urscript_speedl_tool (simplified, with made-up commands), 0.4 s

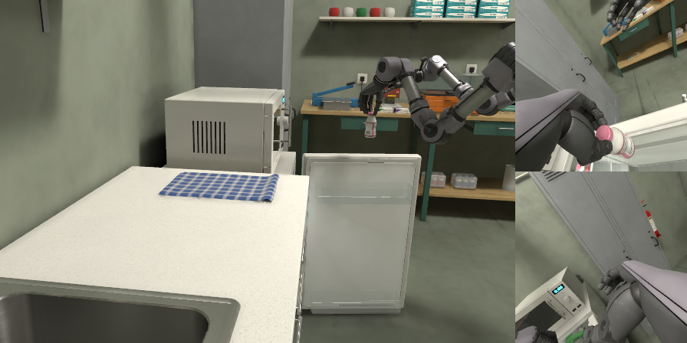R 627 170 2137, -69 35 -64, -68 0 73, 64, tips 15 7 124, 24 86 126, 5 86 125, -14 86 122, -36 87 109. L 499 274 1923, 0 100 0, 35 0 -94, 25, tips 15 -29 124, 22 -68 125, 5 -69 126, -12 -62 122, -31 -62 109. Base. Camera 1333, 0 28 96, 100 -2 0

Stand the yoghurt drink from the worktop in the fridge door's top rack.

right: speedl(in_tool([0.000, 0.000, 0.000, 0.00, 0.00, 0.00]), a=5)
right: rq_move(86)
right: set_thumb([0.000, 0.000, 0.000])
right: set_index([0.000, 0.000, 0.000])
right: set_middle([0.000, 0.000, 0.000])
right: set_ring([0.000, 0.000, 0.000])
right: set_little([0.000, 0.000, 0.000])
left: speedl(in_tool([0.000, 0.000, 0.000, 0.00, 0.00, 0.00]), a=5)
left: rq_move(229)
left: set_thumb([0.000, 0.000, 0.000])
left: set_index([0.000, 0.000, 0.000])
left: set_middle([0.000, 0.000, 0.000])
left: set_ring([0.000, 0.000, 0.000])
left: set_little([0.000, 0.000, 0.000])
set_base([0.000, 0.003, 0.002])
